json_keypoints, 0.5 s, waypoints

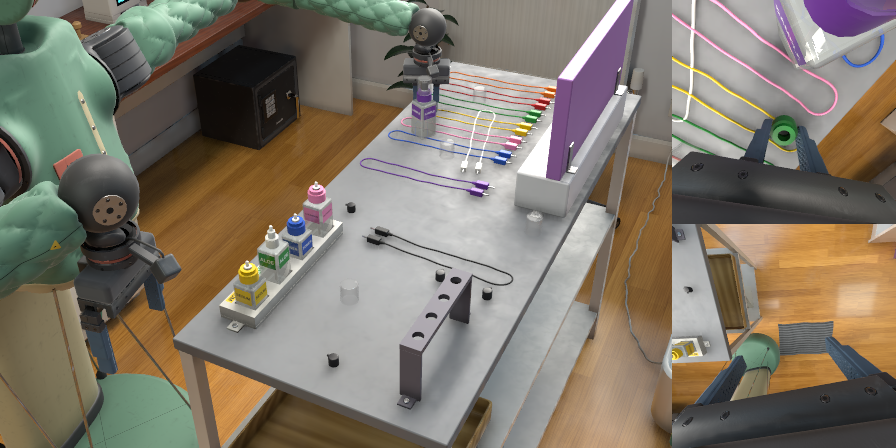R 524 -442 288, 0 0 -100, 0 -100 0, 110. L 616 741 21, 0 0 -100, -98 -17 0, 34. Base. Camera 1051 -1091 998, -29 76 -58, 95 32 -4
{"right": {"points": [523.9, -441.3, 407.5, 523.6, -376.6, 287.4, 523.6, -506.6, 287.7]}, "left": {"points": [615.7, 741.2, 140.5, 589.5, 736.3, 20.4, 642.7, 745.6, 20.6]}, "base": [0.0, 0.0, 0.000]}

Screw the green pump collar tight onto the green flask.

{"right": {"points": [523.6, -441.6, 407.5, 523.5, -376.8, 287.4, 523.5, -506.8, 287.6]}, "left": {"points": [611.5, 699.9, 269.4, 589.8, 692.6, 149.5, 632.7, 706.6, 149.4]}}
